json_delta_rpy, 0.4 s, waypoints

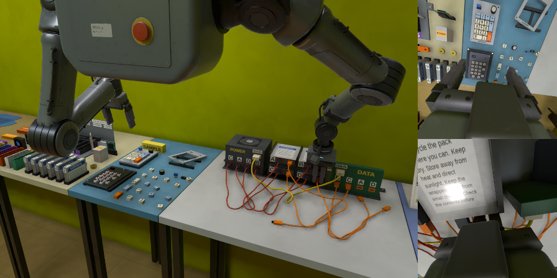R 501 -376 48, 14 0 -99, 0 -100 0, 13. L 304 350 223, 26 0 -97, 0 -100 0, 94. Base. Camera -579 -399 593, 85 37 -36, 40 -92 1

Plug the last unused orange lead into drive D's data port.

{"right": {"position": {"x": 0.5, "y": 0.3, "z": 0.2}, "rotation": {"roll": 0.0, "pitch": -0.2, "yaw": -0.1}, "grip": 0.30}, "left": {"position": {"x": 0.2, "y": 0.0, "z": 0.2}}, "base": {"forward": -0.1, "left": 0.0, "turn_left": 0.0}}
